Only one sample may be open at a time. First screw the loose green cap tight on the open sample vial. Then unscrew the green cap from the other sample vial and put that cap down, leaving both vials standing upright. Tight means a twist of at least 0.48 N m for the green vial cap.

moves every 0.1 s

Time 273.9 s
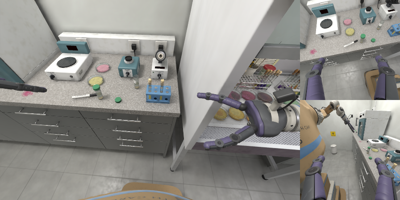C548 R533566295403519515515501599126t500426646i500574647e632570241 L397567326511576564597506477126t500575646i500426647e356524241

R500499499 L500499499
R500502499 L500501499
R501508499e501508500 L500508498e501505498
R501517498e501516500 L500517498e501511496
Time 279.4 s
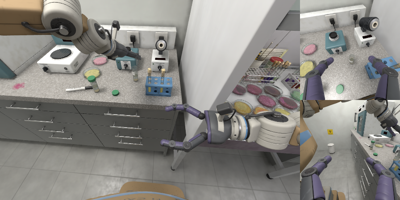C549 R508579297404519519519502598088t500445646i500549647e615587253 L473575379523565573595500469088t500555646i500451647e409512305

R455524519500511499500t500508500i500489500 L500515503t500492500i500511500
R460523528500517498500t500508500i500488500 L501515503t500492500i500511500
R467522538500521498500t500508500i500489500 L501516502t500492500i500511500
R474519543500523499500t500508500i500495500 L501514502t500492500i500505500
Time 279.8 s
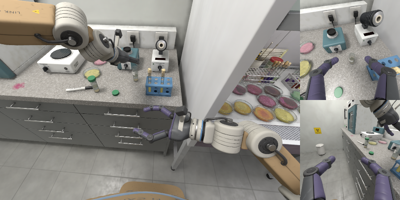C549 R492589310410520538539501592064t500455646i500535647e595600255 L474582381523565573595500470065t500545647i500464647e411516307

R478518546500524499500t500508500i500496500 L501512502t500492500i500505500
R479518548500526499500t500507500i500499500 L501510502t500489500
R480518546500525499500t500506499i500488497 L500505500t500494499i500512498
R480519545500523499500t500504500i500499500 L500501499t500496500i500501500
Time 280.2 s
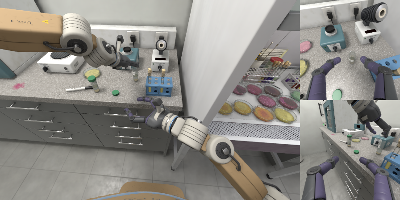C549 R483596330427521565566501575050t500464646i500530646e572607249 L474586382523565573595500469047t500534646i500470647e411519308

R483521536501518499500t500507499i500491498 Lt500498500i500498500
R487521527501512499500t500502500i500505501
R493518517t500501500
R496512510500503500500
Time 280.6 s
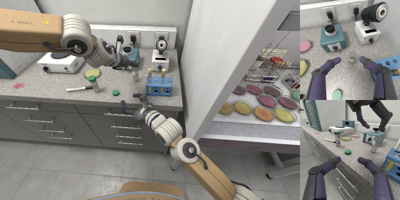C549 R476605343439521576578500563044t500468646i500529646e558607249 L474587382523564573595500469047t500532646i500469647e412519308

R499506504
hold
hold
hold
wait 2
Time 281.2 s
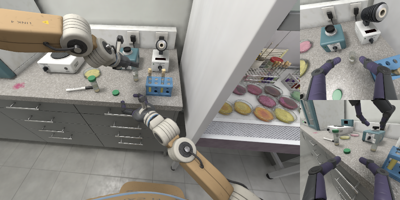C549 R476606344440521577579500562047t500468646i500532647e557606249 L474587382523564573595500469047t500532646i500469647e412519308

hold
hold
hold
R502497498 L503498499
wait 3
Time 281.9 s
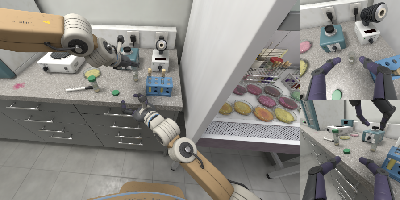C549 R476606344440521577579500562047t500468646i500532647e557607249 L475587382523565573595500469047t500532646i500469647e412519308

L503502501t500497500i500503500
L505507504501500500500t500496499i500505499
L508513507t500498500i500503500
L509516510t500496499i500505499
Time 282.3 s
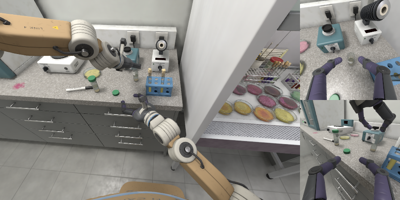C549 R476606344440521577579500562047t500468646i500532647e557606249 L477591385523564573595500469040t500529646i500472646e414522309

L509516510t500500501i500499500
L507513509t500501500
L504510507
L503507505
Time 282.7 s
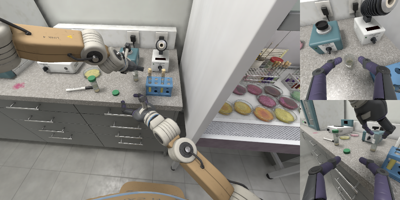C549 R476606344440521577579500562047t500468646i500532647e557607249 L479597389523564573595500470041t500529646i500472646e419527311

L502503503
hold
hold
Lt500495500i500504500
hold
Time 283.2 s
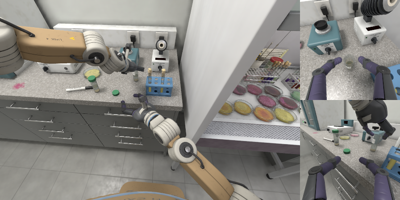C549 R476606344440521577579500562047t500468646i500532647e557607249 L479598390523564573595500469040t500528646i500472646e420528311

Lt500495500i500504500
Lt500495500i500504500
Lt500495500i500504500
Lt500495500i500504500
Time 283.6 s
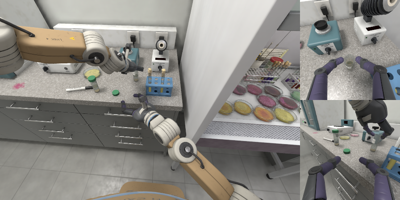C549 R476606344440521577579500562047t500468646i500532647e557607249 L479598390523564573595500469028t500521646i500477646e420528311

Lt500495500i500504500
Lt500498499i500502499
Lt500496498i500508497
Lt500492496i500514495
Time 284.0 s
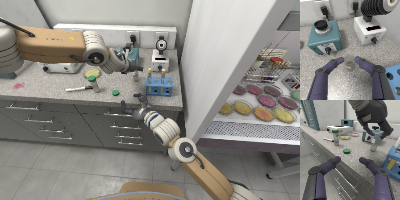C549 R476606344440521577579500562047t500468646i500532647e557607249 L479598390523564573595500469025t500519646i500478646e420528311

Lt500491497i500514496
hold
hold
L500492499
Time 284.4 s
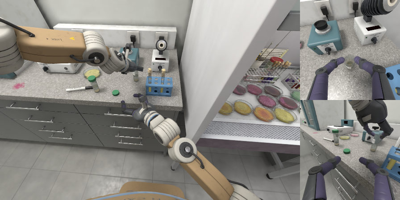C549 R476606344440521577579500562047t500468646i500532647e557607249 L479598390523564573595500469023t500519645i500479646e420528311

L500485497
L497481486500501500500
L492481474
L488488461
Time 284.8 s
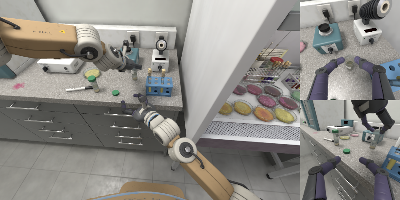C549 R476606344440521577579500562047t500468646i500532647e557607249 L477592384524564573595500469023t500519645i500479646e415523310

L485496451e475488491
L484500447e477490491
L484501449500501500500e480493492
L487502455
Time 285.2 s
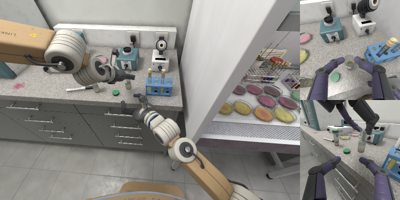C548 R476606344440521577579500562047t500468646i500532647e557607249 L471591364525563573595500468023t500519645i500479646e405519306

L490503465
L494508478499500501500
L498512489
L500513496
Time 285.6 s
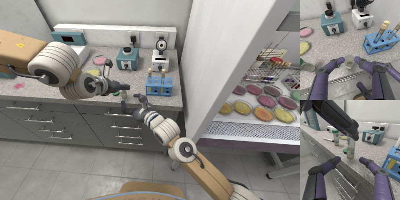C548 R476606344440521577579500562047t500468646i500532647e557607249 L468595355525564573595500467023t500519645i500479646e402520306

L501510498
L500505498
L501501498t500494498i500510497
Lt500498499i500504499
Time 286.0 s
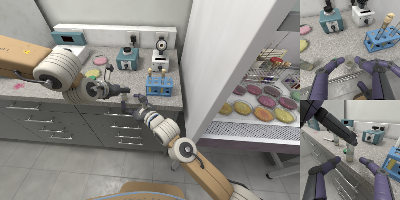C549 R476606344440521577579500562047t500468646i500532647e557607249 L467598354525564573595500467023t500519645i500479646e402523306

Lt500501500i500499500
Lt500503500i500497500
Lt500505500i500495500
Lt500512500i500489500
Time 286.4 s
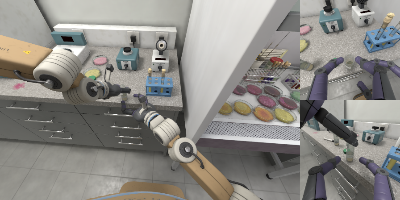C548 R476606344440521577579500562047t500468646i500532647e557607249 L467598354525564573595500467030t500522646i500476646e402523306

Li500493500
Lt500506500
hold
hold
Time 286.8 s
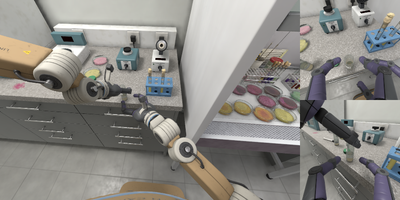C548 R476606344440521577579500562047t500468646i500532647e557607249 L467598354525564573595500467046t500532646i500469646e402523306

L500492497
L500485494500499499500
L499476493497496496500
L498471494493490491500
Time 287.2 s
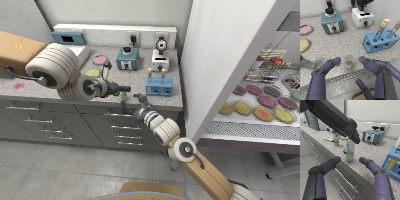C549 R476606344440521577579500562047t500468646i500532647e557607249 L467593353525564572595497469046t500532646i500469646e402519305

L496472498486480482500
L497476502480470474500
L497478505478464471500e501484494
L497479505477461472500
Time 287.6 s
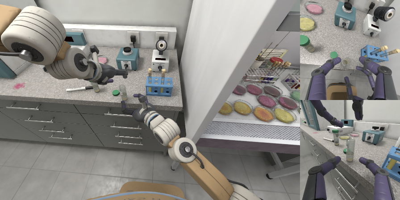C548 R476606344440521577579500562047t500468646i500532647e557606249 L465583353522574564592463511046t500532646i500469646e401511302

L496482506478460473500
L495487507479459475500
L493493509480458478500
L492498510480456479500
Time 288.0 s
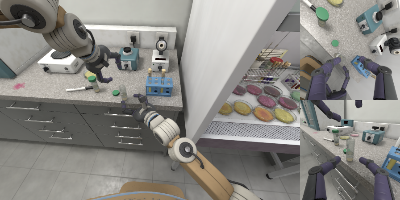C548 R476606344440521577579500562047t500468646i500532647e557607249 L462578357517585550548449571046t500532646i500469646e403509302

L491503511481455481500e513503506
L491508511482454482500e517500506
L493510510483454485500e522499507
L494512509483452487500e525503509
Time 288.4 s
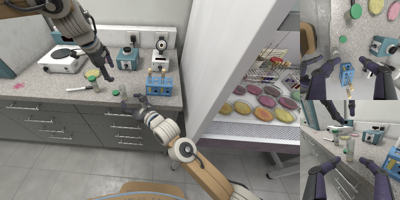C549 R476606344440521577579500562047t500468646i500532647e557607249 L458582361512593535480468593046t500532646i500469646e409509304

L496515506484451489500e528505509
L497517504485451491500e530507509
L497517504486451493500e533510509
L498517504486450495500e539514509
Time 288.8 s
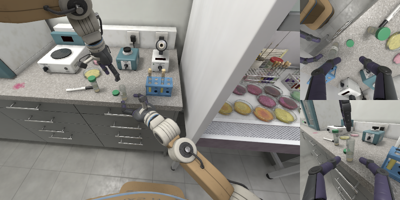C549 R476606344440521577579500562047t500468646i500532647e557607249 L456589364506598518419494558046t500532646i500469646e421512307

L498517504487450497500e546519508
L498519503488451499500e554526506
L499521502491461501500e548530504
L500522501495474501500e533528500
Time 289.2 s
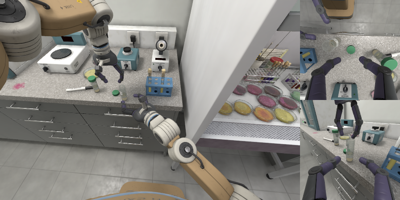C549 R476606344440521577579500562047t500468646i500532647e557607249 L455598365501600502400502496046t500532646i500469646e439521310

L500520500498487501500e517522501
L499516499500496501500
L499509498
hold
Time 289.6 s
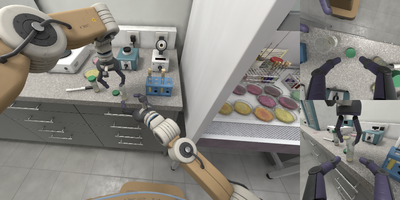C549 R476606344440521577579500562047t500468646i500532647e557607249 L455605366500600500401500484046t500532646i500469646e443527310

hold
hold
hold
hold
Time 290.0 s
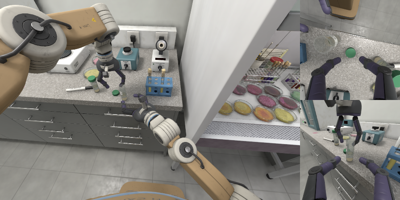C549 R476606344440521577579500562047t500468646i500532647e557607249 L455605366500600500401500484046t500532646i500469646e443527310

L499499495
hold
hold
hold
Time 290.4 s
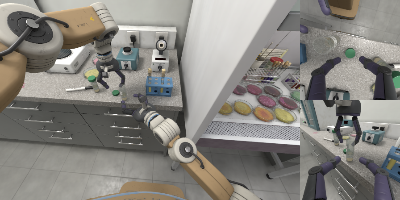C549 R476606344440521577579500562047t500468646i500532647e557607249 L455605365500600501401500484046t500532646i500469646e442527310

L499502497
L499507496t500497500i500506499
L499514496t500501500i500500501
L499518496t500497500i500505500
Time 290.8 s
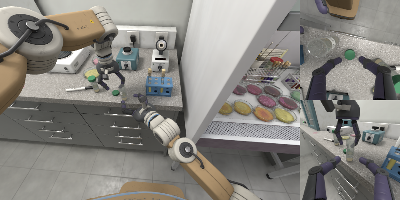C549 R476606344440521577579500562047t500468646i500532647e557607249 L454609365500600500401500484042t500530646i500471646e441529311

L499516496t500501500i500498500
L499513496
L500508497
L500507497
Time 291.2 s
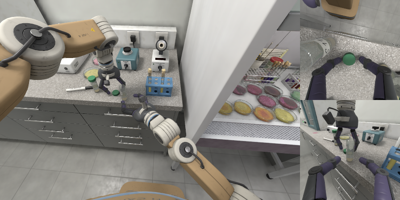C549 R476606344440521577579500562047t500468646i500532647e557607249 L454615365500600500401500484044t500531646i500470646e440532311

hold
hold
hold
L500499498t500496500i500505500
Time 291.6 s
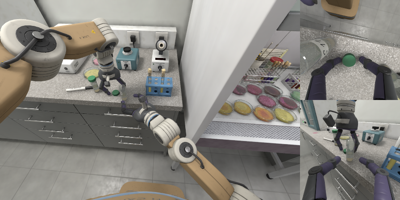C549 R476606344440521577579500562047t500468646i500532647e557607249 L454616365500600500401500484045t500531646i500470646e440533311

Lt500493499i500511498
Lt500489498i500516497
L500498497t500489497i500515496
L500493497t500490498i500512497
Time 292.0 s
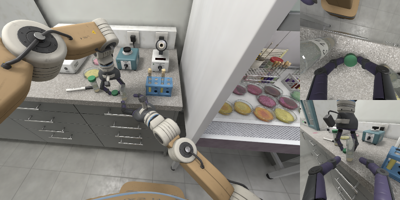C549 R476606344440521577579500562047t500468646i500532647e557607249 L454616365500600500401500484030t500525645i500478645e441533311

L500486497t500490498i500512497
L501476497500499500500i500513497
L501468495500495500500i500514496
L502465494500478500500t500490498e501480498
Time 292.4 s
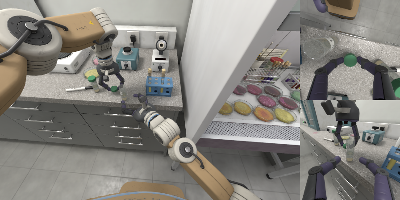C549 R476606344440521577579500562047t500468646i500532647e557607249 L454607365500600501402500481029t500524645i500478645e440528311

L503467491500461500500e500478496
L505467489499452500500e500477495
Re503499504 L507468488499450499500e499477494
L508470486499449500500e498475492
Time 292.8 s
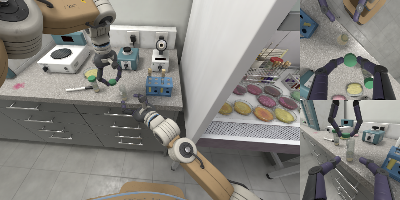C549 R476606344440521577579500562047t500468646i500532647e557606249 L456594362500600500432500427029t500524646i500478645e439517309

L509471484500449500500e498476492
L510480483500453500500e497484494
L510489484500459499500e497492498
L508497487499470500500
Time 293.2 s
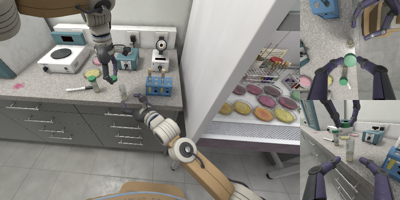C548 R476606344440521577579500562047t500468646i500532647e557606250 L460586356500600501493501400029t500524646i500478645e436509306

L505502491499481500500
L502502494
L501500496500497499500
hold
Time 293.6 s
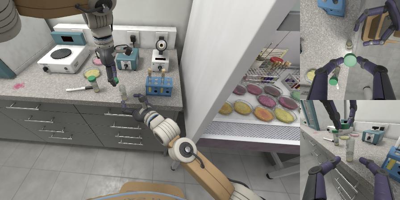C549 R476606344440521577579500562047t500468646i500532647e557606250 L461586354500600500511500401029t500524646i500478645e435509306

L500499498500500500500
L500499498
hold
hold
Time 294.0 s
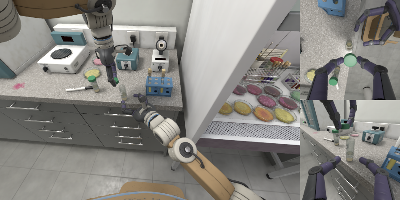C549 R476606344440521577579500562047t500468646i500532647e557606250 L461587354500600500511500401029t500524646i500478645e435509306

hold
hold
L501499498
hold
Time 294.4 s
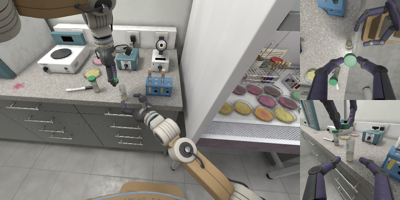C549 R476606344440521577579500562047t500468646i500532647e557606250 L462587354500600500511500401029t500524646i500478645e435509306

hold
hold
L505501499
L510504500
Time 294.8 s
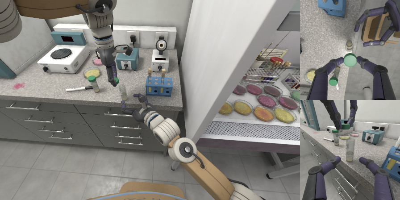C549 R476606344440521577579500562047t500468646i500532647e557606250 L462587354500600500511500401029t500524646i500478645e436510307

L514508501
L515510501
L511511501
L504509499
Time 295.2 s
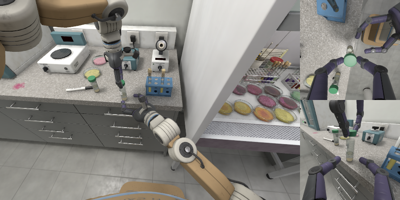C549 R476606344440521577579500562047t500468646i500532647e557606250 L468591356500600499511499401029t500524646i500478645e443514307

L500505498
hold
hold
hold
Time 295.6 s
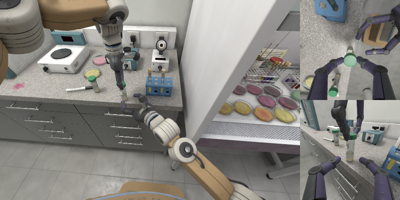C549 R476606344440521577579500562047t500468646i500532647e557606250 L468593356500600500511500401029t500524646i500478645e442515307

R497500502 L500500497
R495502505e500496512
R496501504e508494518
Re515494520
